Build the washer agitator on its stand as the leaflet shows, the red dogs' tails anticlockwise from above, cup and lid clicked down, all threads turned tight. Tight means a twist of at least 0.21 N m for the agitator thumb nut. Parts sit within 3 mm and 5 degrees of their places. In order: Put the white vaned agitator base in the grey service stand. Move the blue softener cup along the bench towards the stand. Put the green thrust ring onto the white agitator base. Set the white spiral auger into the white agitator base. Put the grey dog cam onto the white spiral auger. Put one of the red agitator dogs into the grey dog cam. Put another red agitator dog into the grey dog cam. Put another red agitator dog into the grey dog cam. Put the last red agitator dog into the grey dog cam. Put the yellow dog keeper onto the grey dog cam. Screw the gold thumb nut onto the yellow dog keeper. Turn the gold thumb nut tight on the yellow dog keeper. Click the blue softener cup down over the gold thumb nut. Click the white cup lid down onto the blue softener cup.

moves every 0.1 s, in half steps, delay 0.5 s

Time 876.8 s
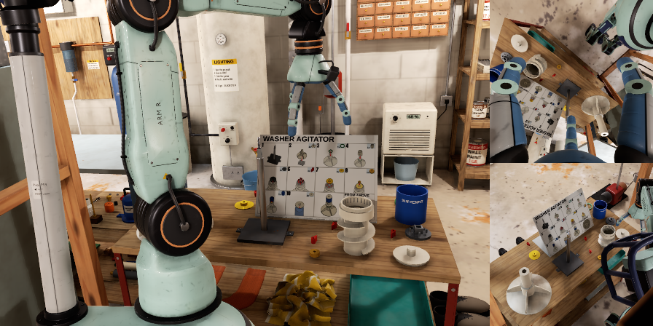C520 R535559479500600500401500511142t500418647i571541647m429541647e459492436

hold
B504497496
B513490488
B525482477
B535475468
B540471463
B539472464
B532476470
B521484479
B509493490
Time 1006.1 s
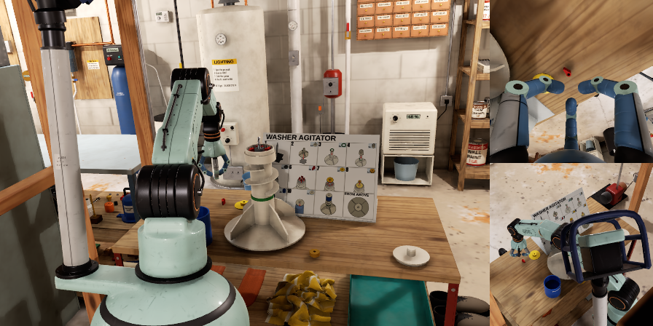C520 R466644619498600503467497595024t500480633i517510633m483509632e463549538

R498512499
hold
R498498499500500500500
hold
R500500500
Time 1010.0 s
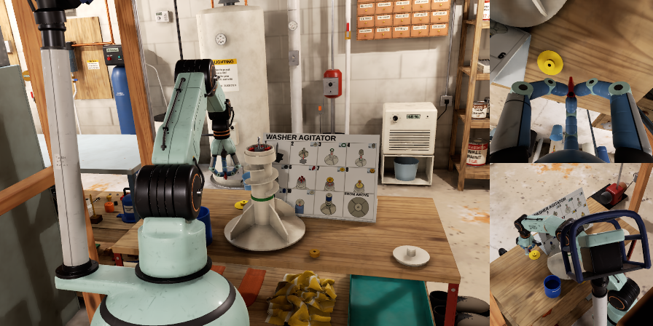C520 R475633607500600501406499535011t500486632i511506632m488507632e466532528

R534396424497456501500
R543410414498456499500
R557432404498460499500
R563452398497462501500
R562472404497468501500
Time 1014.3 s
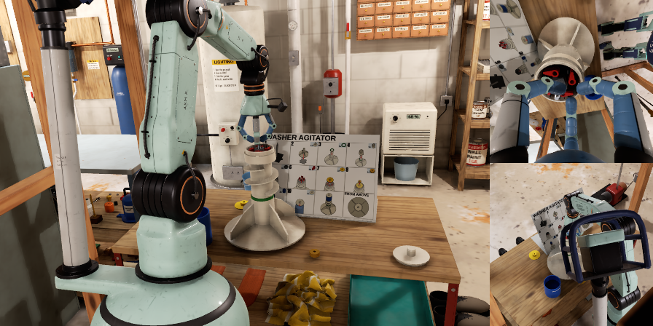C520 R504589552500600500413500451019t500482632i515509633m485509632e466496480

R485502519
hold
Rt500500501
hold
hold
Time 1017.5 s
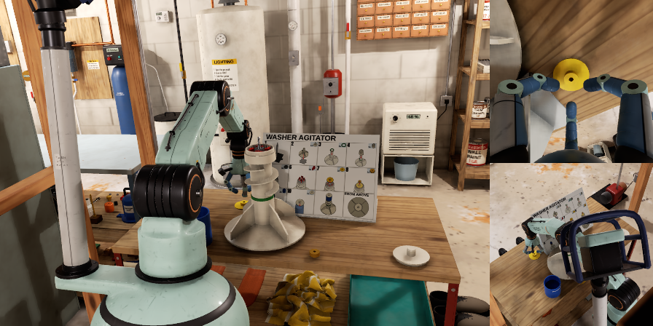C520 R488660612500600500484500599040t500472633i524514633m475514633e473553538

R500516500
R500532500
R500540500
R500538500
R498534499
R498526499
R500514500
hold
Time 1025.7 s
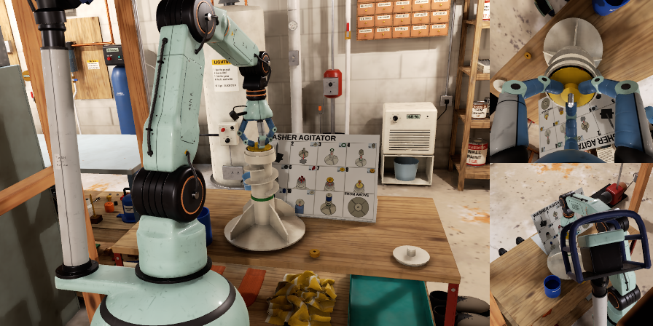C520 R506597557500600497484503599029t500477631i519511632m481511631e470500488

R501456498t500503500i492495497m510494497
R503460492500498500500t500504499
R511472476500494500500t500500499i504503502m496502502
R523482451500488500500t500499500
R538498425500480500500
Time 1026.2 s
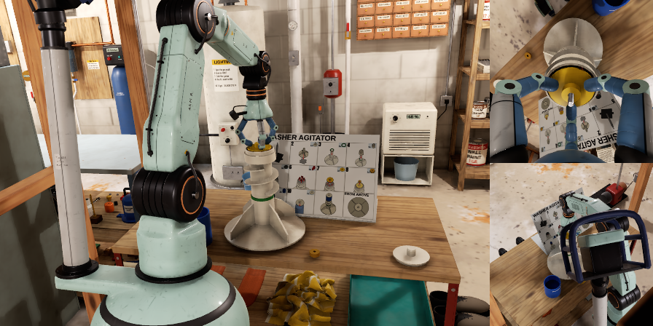C520 R506595557500600497484503599043t500470633i525514632m474515632e469499487

R552516405500472500500
R558540402500466500500
R561564413501462498500
R558586428501458498500
R555602443500456500500
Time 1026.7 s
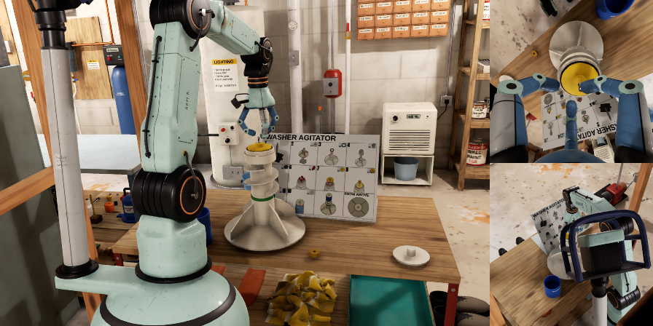C520 R510587549500600497477503597039t500472632i523514632m476514632e467496479

R550612461500456500500
R546620475501456498500
R542624485501456498500
R538626489501458498500
R534620492501462498500
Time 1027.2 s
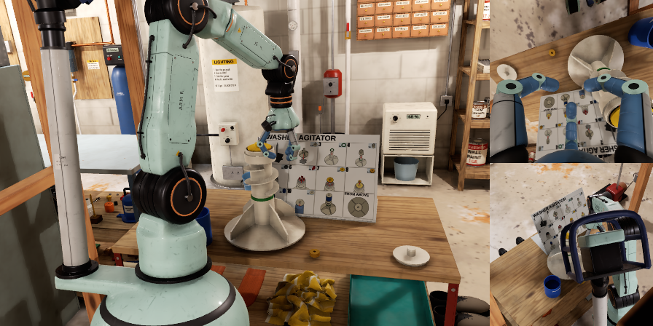C520 R525603526500600499445501583042t500471633i525515633m475515633e471496478

R529612488501466498500
R521598487501474498500
R513582487501480498500
R506562492501486498500
R502542497501492498500
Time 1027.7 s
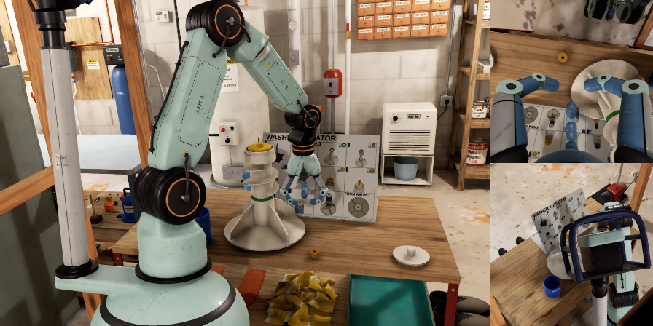C520 R537636520500600499416500555042t500471633i525515633m475515633e492508491

R500524500500496500500
R500510500
hold
hold
hold
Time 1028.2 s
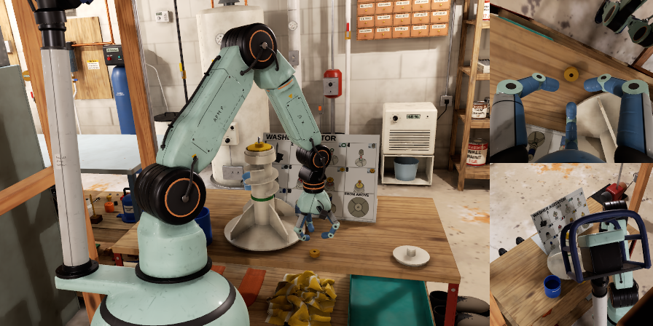C520 R541658517500600500407500537042t500471633i525515633m475515633e504520498

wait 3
R500516500
R500532500
R500538500
R500538500
R498534499
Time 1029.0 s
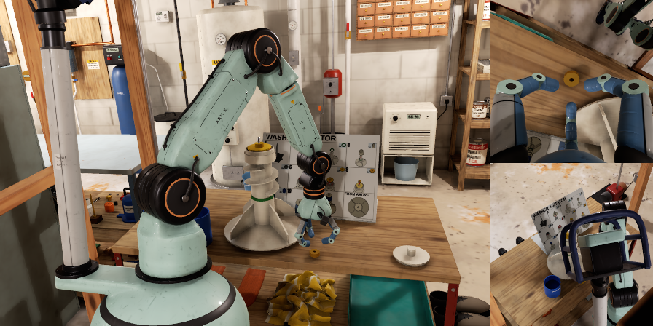C520 R541660517500600500407500536042t500471633i525515633m475515633e505521499

R498526499
R500514500
hold
hold
hold
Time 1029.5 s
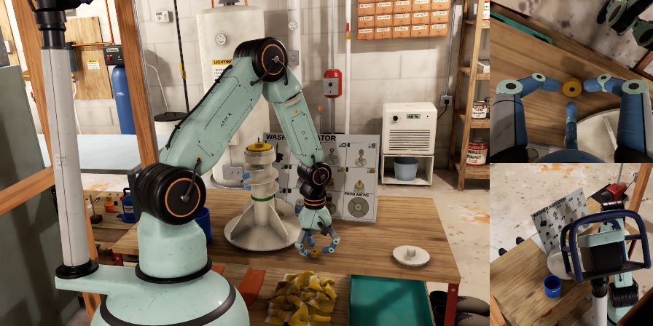C520 R541670517500600500407500536042t500471633i525515633m475515633e509527502

Rt500506500i496497500m505497500
hold
Rt500505500i496497500
Rt500503500i495497500m505497500
Rt500502500
Rt500502500
Rt500499500i498499499m501499499
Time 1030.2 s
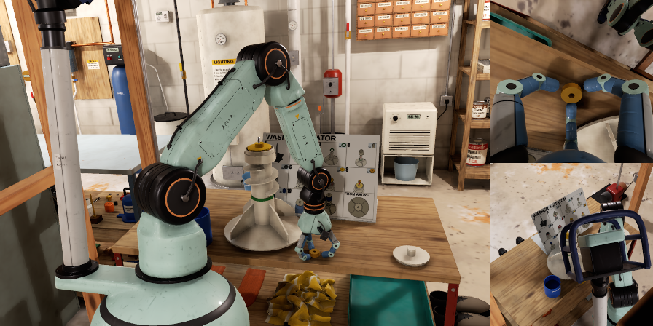C520 R541672517500600500407500536037t500474633i523514633m477513633e510529503

Rt500501498i496498497m504498497
Rt500503497i493496495m507496495
Rm506497496
Rt500503499i495497498m505498498
hold
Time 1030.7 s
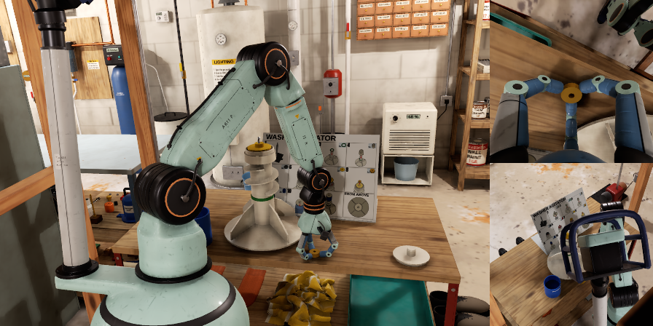C520 R541672517500600500407500536027t500478633i519511633m482511633e510529503

hold
R500474500500498500500
R500446500500496500500
R495418504500488500500
R488398507500480500500
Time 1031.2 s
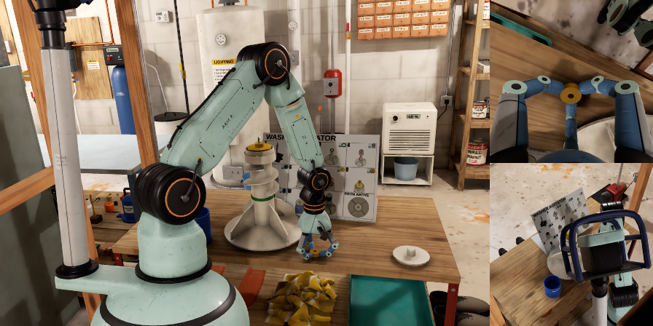C520 R541672517500600500407500536025t500478632i518510632m483510632e510529503

R481384511500474500500
R474380517500468500500t500504498i493496496m506497497
R469382520499464502500m507496497
R467382521499462502500
R466382523499460502500
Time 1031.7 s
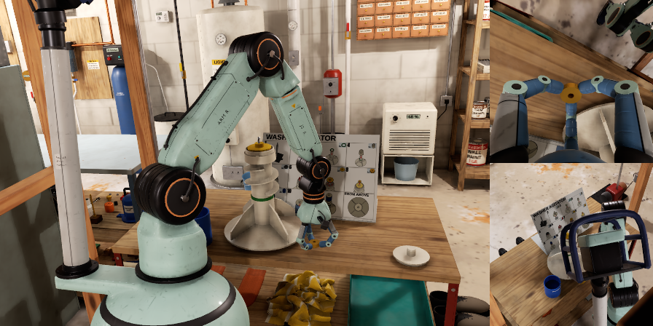C520 R541658518500600500404500529025t500479632i518510632m483510632e501517497

R466382525499458502500
R464382529499458502500m507497496
R463384533499458502500
R463388538501458503500
R461394544501460503500
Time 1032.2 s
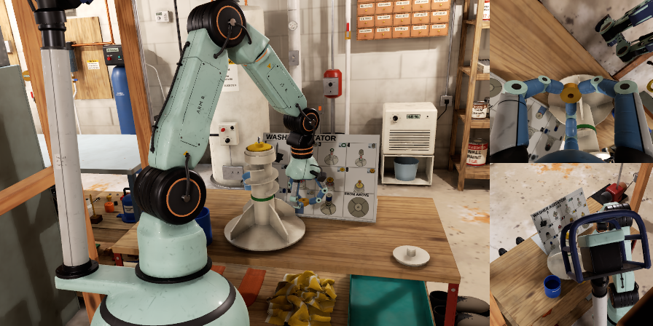C520 R533625522501600500400501497024t500479632i518509632m483509632e480501484

R457402558499462502500
R453420570499464502500
R451452578501468503500
R452482579501474503500
R461508570502480501500
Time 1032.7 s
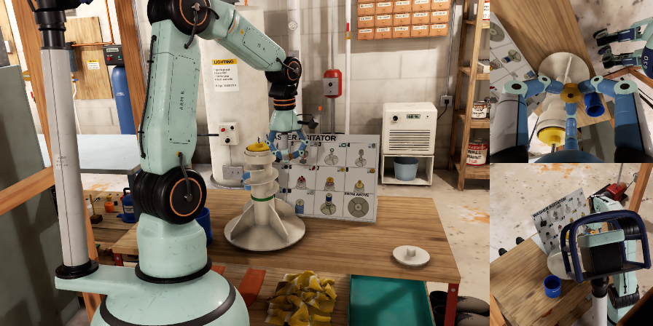C520 R523593531501600500409501459024t500479632i518509632m483509632e466495474

R469528557502484501500
R480532537502490501500
R489530519502494501500
R496518507i494497497m505497497
R497504501500498500500t500503499i495497498m504497498
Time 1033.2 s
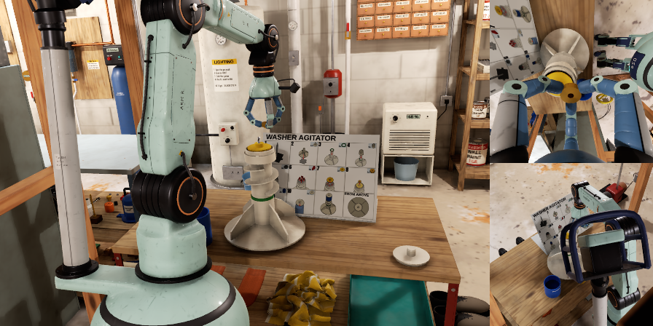C520 R509579552500600499426500433024t500479632i518509632m483509632e466496479

hold
R500500500i495497497m504497497
hold
hold
hold
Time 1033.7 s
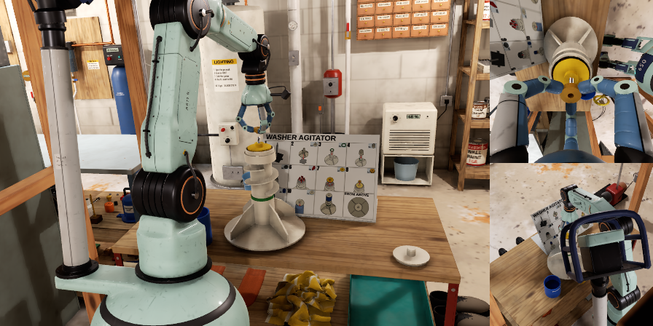C520 R506585557500600500430500429024t500479632i518509632m483509632e468498483

R500502500
R500506500
R500510500502500501500
R500510500
R500510500
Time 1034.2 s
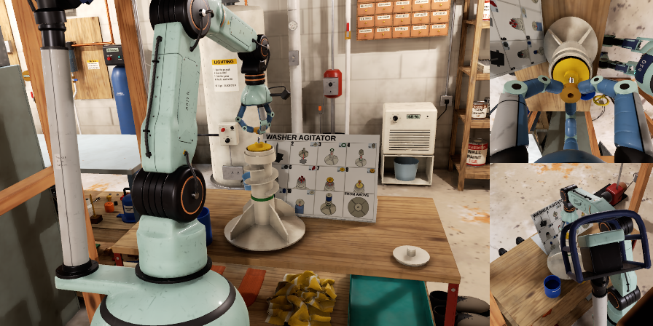C520 R506585557500600500430500429025t500478632i518509632m482509632e468498483

R500510500
R500510500
R500510500501500503500
R500512500
R500512500
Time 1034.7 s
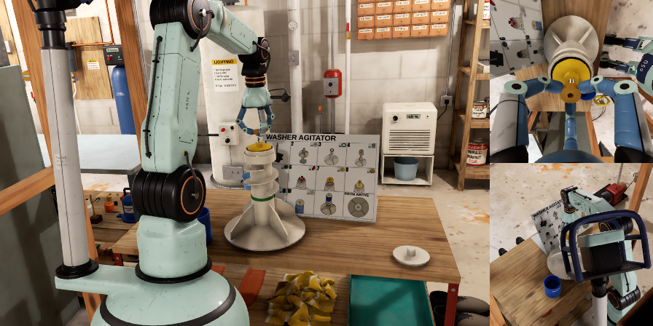C520 R506587557500600500430500429025t500478632i518509632m482509632e468498483

R500510500
R500510500
R500508500
hold
Rt500503498m506498497
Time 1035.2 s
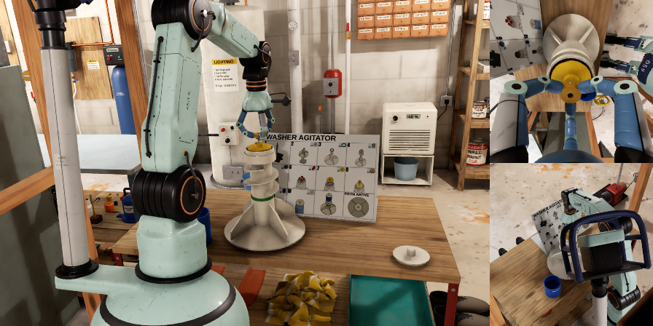C520 R506591557498600501430499429025t500478632i517509632m482509632e468498484

Rt500504498i495496497m507497497
Ri494495497m507497496
R502502501500528500500m507496496
R501504503500574500500t500504498
R501504503500604500500
R502504501500614500500
R502504501500616500500
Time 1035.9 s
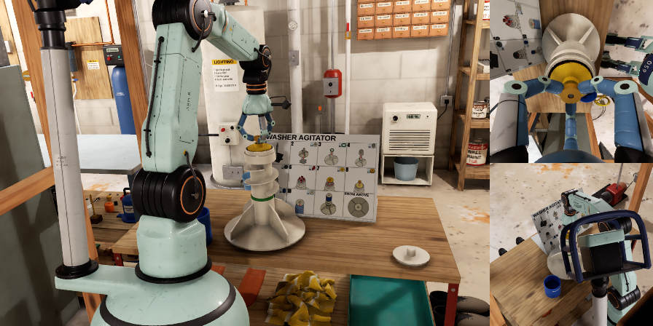C520 R506592557499600501430499429024t500479632i517509632m483509632e469498485

R502504501500618500500
R502504501500618500500
R502504501499616502500
R502504501499618502500i493497496
R502504501500618500500
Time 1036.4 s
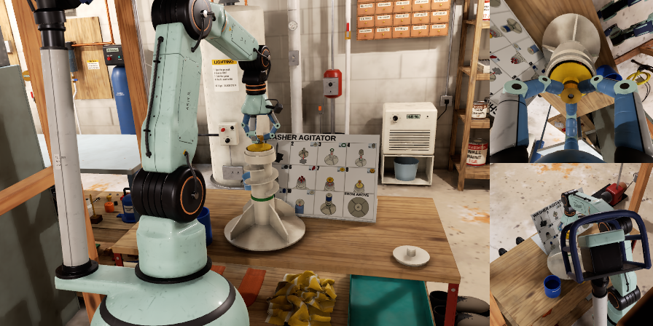C520 R506592557500600502400500500024t500479631i518509632m483510632e468498484

R503504499498618499500
R503502499500616500500
R503502499500616500500
R503504499500618500500
R503504499500618500500
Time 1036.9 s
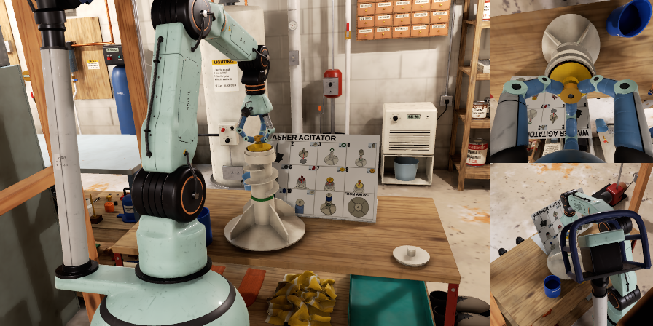C520 R506592558501600502456499590024t500479631i518508632m483509632e468498484

R501502498500616500500
R501502498499616502500i493498497m505495497
R501502498499616502500
R500502500498616499500
R500502500498616499500
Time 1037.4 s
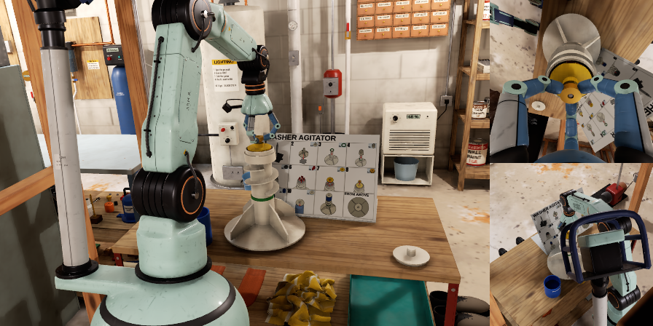C520 R506593557502600500561499579024t500478631i518508632m483509632e468499485

R500502500500616500500
R500502500500616500500
R500502500500616500500
R500502500498616499500
R500502500498616499500
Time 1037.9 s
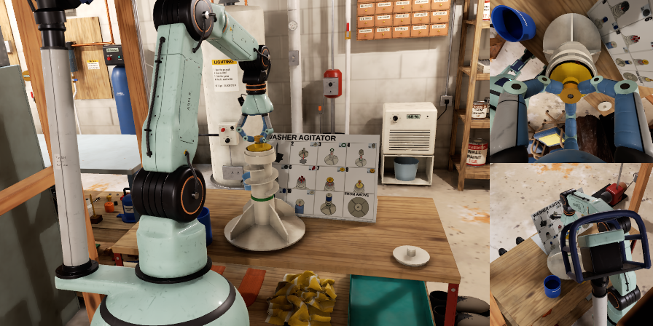C520 R506593557500600498598499481024t500478631i517509632m483508632e469499486

R499502502500618500500
R499502502500590500500
R500502500500542500500i495496498m507496496
hold
hold
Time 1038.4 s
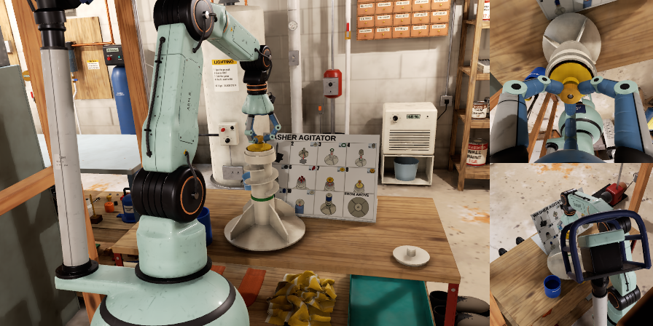C520 R506593557498600499528499404024t500479631i517509632m482508632e469499486

R500500500500500500500
hold
hold
hold
R500500500
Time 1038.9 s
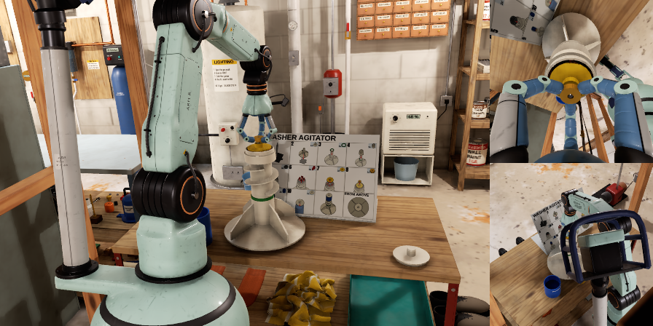C520 R506593557498600500476500403024t500478632i517509632m483509632e469499485

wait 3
Rm506497496
R502502501500496500500t500502499i497498499m503498499
R502504501500484500500t500499500i500500501m499500500
R502504501500446500500t500497500i502501500m498501500
R502502501500406500500t500496500i504502500m497502500
R500500500500388500500
R500498500500386500500t500499500
R500498500502386501500i502501500m498502500
R500498500502384501500t500500501i501501500
